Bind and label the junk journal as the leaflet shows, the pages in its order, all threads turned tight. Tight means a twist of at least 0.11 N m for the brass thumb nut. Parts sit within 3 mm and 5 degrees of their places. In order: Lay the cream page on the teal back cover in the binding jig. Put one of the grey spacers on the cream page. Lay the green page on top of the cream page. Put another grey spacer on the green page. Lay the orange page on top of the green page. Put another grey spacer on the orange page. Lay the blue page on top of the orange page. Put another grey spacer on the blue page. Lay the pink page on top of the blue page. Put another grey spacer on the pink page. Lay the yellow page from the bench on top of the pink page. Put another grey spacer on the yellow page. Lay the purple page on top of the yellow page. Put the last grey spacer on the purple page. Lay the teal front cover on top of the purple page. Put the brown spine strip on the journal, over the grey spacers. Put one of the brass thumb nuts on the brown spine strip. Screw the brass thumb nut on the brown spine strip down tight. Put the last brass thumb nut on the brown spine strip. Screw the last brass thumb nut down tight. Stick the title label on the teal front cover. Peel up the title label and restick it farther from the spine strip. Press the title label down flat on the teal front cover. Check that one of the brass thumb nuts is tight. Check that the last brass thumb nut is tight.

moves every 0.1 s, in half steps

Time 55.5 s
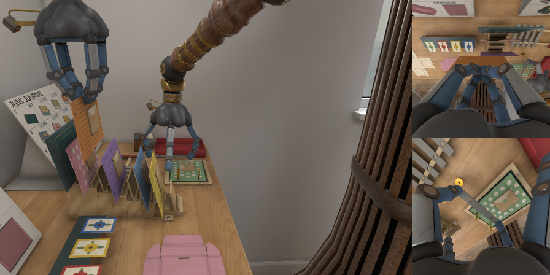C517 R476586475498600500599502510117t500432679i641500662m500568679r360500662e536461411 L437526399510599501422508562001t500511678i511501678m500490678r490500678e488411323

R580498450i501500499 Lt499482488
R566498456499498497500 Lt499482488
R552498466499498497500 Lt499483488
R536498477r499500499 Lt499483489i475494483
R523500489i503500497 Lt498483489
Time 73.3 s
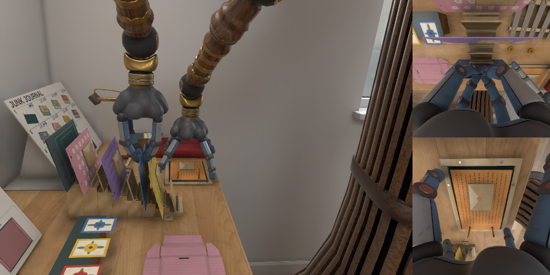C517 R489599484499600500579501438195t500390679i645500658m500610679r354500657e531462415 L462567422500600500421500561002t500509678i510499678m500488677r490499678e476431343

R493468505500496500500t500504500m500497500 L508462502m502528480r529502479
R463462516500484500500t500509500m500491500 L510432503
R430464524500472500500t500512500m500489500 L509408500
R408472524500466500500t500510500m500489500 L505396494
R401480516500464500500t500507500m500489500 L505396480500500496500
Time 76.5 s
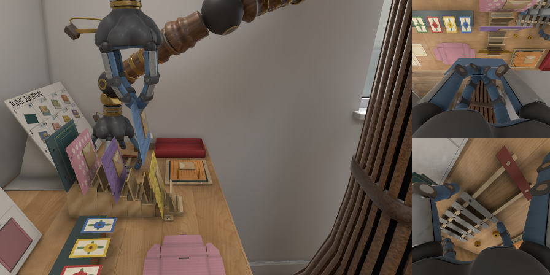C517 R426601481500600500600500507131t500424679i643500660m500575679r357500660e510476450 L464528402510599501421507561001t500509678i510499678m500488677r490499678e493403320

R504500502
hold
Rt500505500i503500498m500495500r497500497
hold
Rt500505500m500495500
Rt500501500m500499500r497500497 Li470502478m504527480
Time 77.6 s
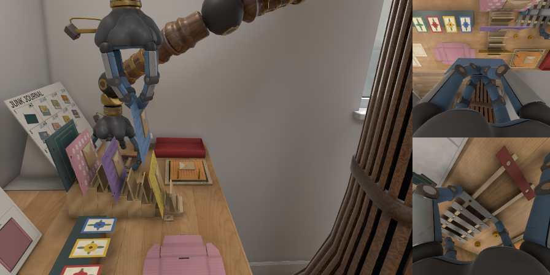C517 R426601481500600500600500507117t500431679i644500659m500568679r359500662e510476450 L464528402510599501421507561001t500509678i510500678m500488677r490499678e493403320

Ri492500506r504500503
Rt500503500i493500505m500495500
Ri495500503m500496500
Rt500502500i497500502m500497500r501500501
R504490502t500501500i501500500m500498500r501500500
R504476502i503500498r498500498
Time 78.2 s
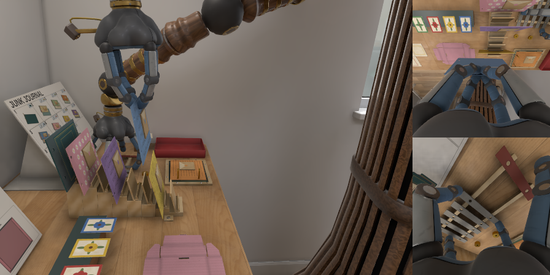C517 R426600481500600500600500507117t500432679i635500666m500568679r364500666e510476449 L464528402510599501421507561001t500509678i510500678m500488677r490499678e493403320

R521464503i504500497r496500497
R549456508i504500497r495500496
R574458512i504500497
R590470515
R600482513501498498500t500502500i501500499
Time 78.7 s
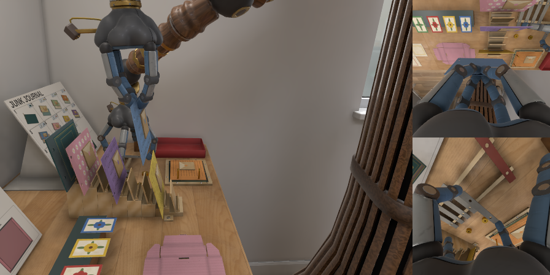C517 R440591483499600500600501507117t500431679i640500662m500568679r360500662e515465434 L464528402510599501421507561001t500509678i510500678m500488677r490499678e493403320

R602484510e535486446
R600486500501498498500 Lt500477484r528503480
R600488487
R598490472501498498500
R594492459499496497500
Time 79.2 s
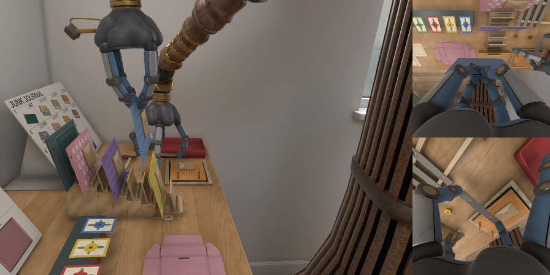C517 R467587481498600500600502509117t500431679i641500662m500568679r360500662e528459417 L464528402510599501421507561001t500509678i510500678m500488677r490499678e493403320

R588494452500496496500
R581496448
R572496453501498498500
R560496460
R543498472501498498500
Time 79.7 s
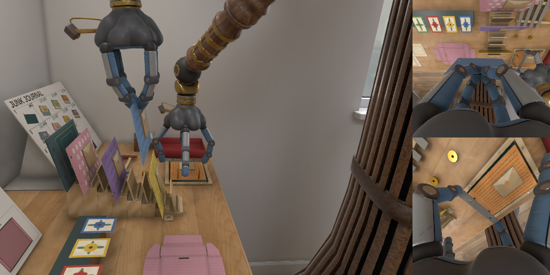C517 R487586468499600500599501511117t500431679i641500662m500568679r360500662e543454404 L464528402510599501421507561001t500509678i510500678m500488677r490499678e493403320

R528500483
R515498492498498499500r499500500
R507498499
hold
Rr500500499
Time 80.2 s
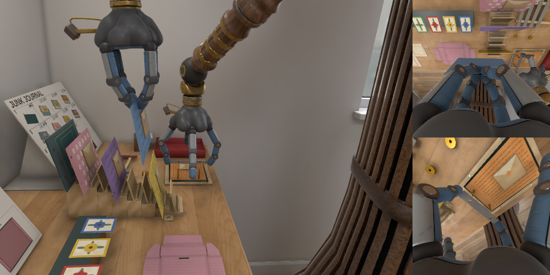C517 R491586465500600500599500512117t500431679i641500662m500568679r358500661e547454402 L464528402510599501421507561001t500509678i510500678m500488677r490499678e493403320

Rr498500498
Rr500500499
hold
hold
R503506504
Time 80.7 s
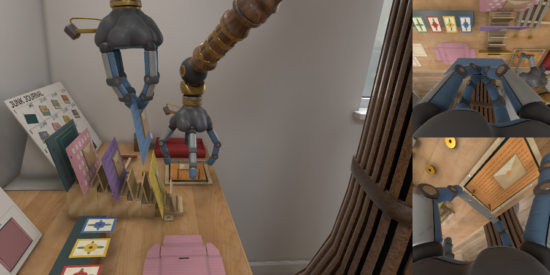C517 R491586465500600500599500512117t500431679i641500662m500568679r359500661e546454402 L464528402510599501421507561001t500509678i510500678m500488677r490499678e493403320

R503514504502502501500
R502520505 Lt500476484i470501478m505527481r528503481
R502522505502500501500
R503520504
R504518502502500501500
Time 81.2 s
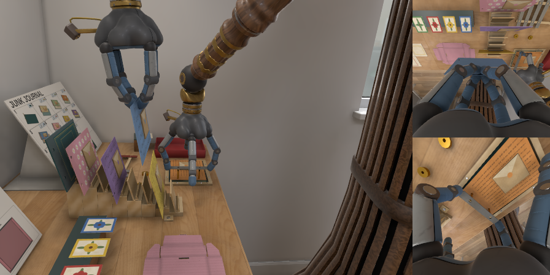C517 R491592466500600502599500512117t500431679i641500662m500568679r359500661e546458403 L464528402510599501421507561001t500509678i510499678m500488678r490498678e493403320

R502524501504500502500
R502528501504500502500
R502524501504500502500
R502518501
R503508499502500501500
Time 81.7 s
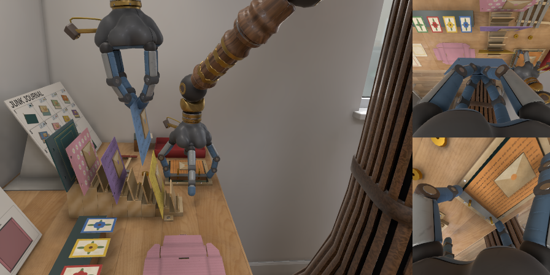C517 R491598466499600504599500512117t500431679i641500662m500568679r359500661e548463403 L464528402510599501421507561001t500509678i510499678m500488678r490498678e493403320

hold
hold
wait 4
Rt500499501i499500501m499500500r501500502
Rt500490502i491500506m500510502r509500507
Rt500474503i481500512m500526502r520500513
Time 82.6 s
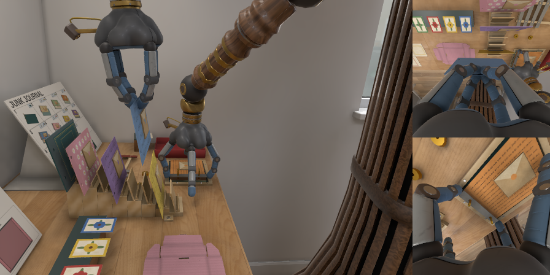C517 R491598466499600505599501512122t500428680i639500663m500570680r360500663e548463403 L464528402510599501421507561001t500509678i510499678m500488678r490498678e493403320

Rt500468500i474500514m500531500r522500513
Rt500472498i477500511m500530498r523500511
Rt500484497i486500506m500519497
Lt501476483r527504482
Lt500477483i471501478
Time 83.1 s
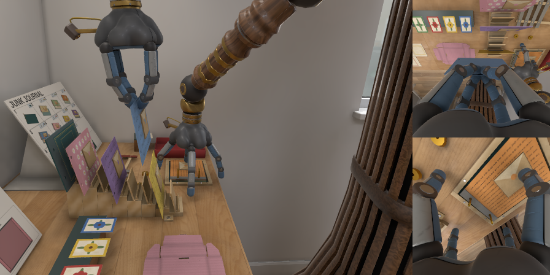C517 R491598466499600505599501512195t500391679i611500678m500609679r390500679e548463403 L464528402510599501421507561001t500509678i510499678m500488678r490498678e493403320

Rt500499499 Lm506526481r526504482
R502494501t500501500i498500500m500499500r501500500 L502500510501498498500
R503486504m500499500 L501502521503494495500
R501470507497500501500i499500500 L497508538508488488500i470501479m505527481
R497450514495500502500 L495514560511480483500
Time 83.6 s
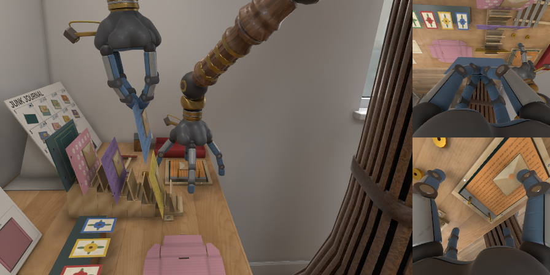C517 R491595466498600504599501512195t500391679i608500679m500608679r391500679e548461402 L464529407515599505419509558001t500509678i510499678m501488678r490498678e491407321

R494438530490498506500 L493518574512476479500
R491438547484498510500 L492518581513474478500t501476483r527504482
R488442556481498511500 L492518581515474478500
R486442560480498513500 L494518580515474478500
R485440557480498513500 L493518579515474478500
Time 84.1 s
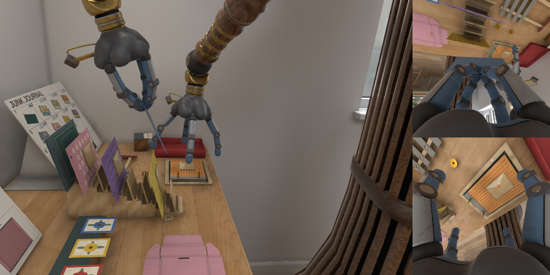C517 R487578478489599490598512513195t500391679i609500679m500608679r391500679e538453407 L462534428532592522410522539001t500509678i511499678m501488678r490498678e483425329

R483438554480498513500 L493520579515474478500
R479436548479496512500 L495520578515472478500
R472434540478496514500 L495520578515472478500
R468434533479498512500 L493520579515474478500
R465434525480498513500 L493520579515474478500
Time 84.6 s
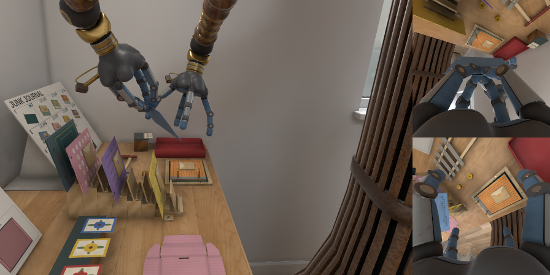C517 R480560489478593472596526512195t500391679i609500679m500608679r391500679e522447420 L459540451543579543410538520001t500509678i511499678m501488678r490498678e479444337

R463436516481498511500 L495518578515474478500
R466442510484498510500 L496518576515474478500
R471450506487498509500 L495518569514476480500
R477462502488498505500 L497514556512478484500
R483472503491500505500 L500510542508484488500
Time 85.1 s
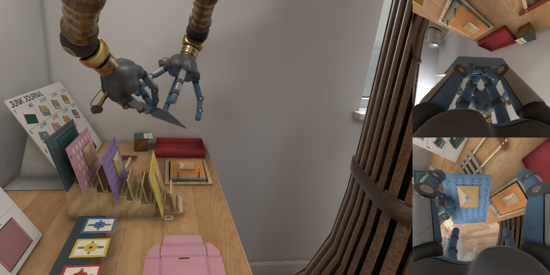C517 R470546491471586459593536510195t500391679i609500679m500608679r391500679e514438429 L457544471546564562416554506001t500509678i511499678m501488678r490498678e479461345

R490482502494500504500 L501506530505490494500
R496490503 L501502516504494497500
hold
hold
hold
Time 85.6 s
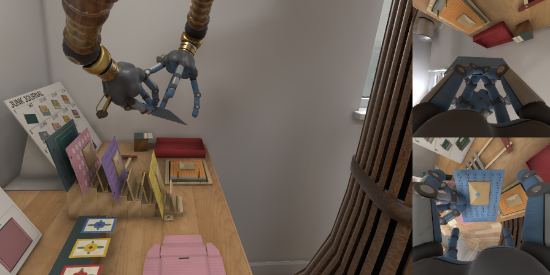C517 R468543491470585457592537509195t500391679i609500679m500608679r391500679e513437431 L457545475545560566418557503001t500509678i511499678m501488678r490498678e479465346

hold
hold
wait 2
R499510493498500504500
R494522486497502505500
R489530481497502505500
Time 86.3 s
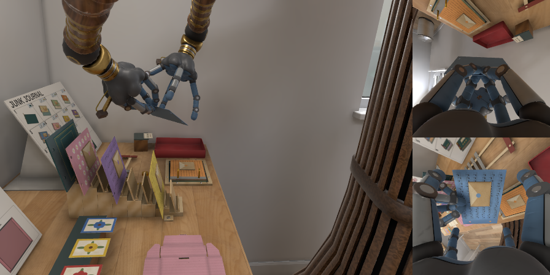C517 R467546489468584456592539508195t500391679i609500679m500608679r391500679e513438430 L457545475545560566418557503001t500509678i511499678m501488678r490498678e479465346

R488534479497502505500
R490528484
R495516491
R499506497
Lt501476483i469501478r526504482
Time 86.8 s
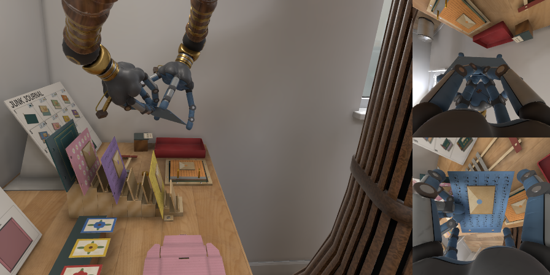C517 R464552485466583455591541507195t500391679i609500679m500608679r391500679e514441430 L457545475545560566418557503001t500509678i511499678m501488678r490498678e479465346

Lt501476483
Rt500502500i497500500m500497500r503500500 Lt501476483
Rt500508500i491500500m500492500r509500500 Lt501476483
Rt500511500i488500500m500488500r512500500 Lt501476483
Rt500510500i488500500m500489500r511500500 Lt501476483
Rt500507500i490500500m500490500r510500500 Lt501476483
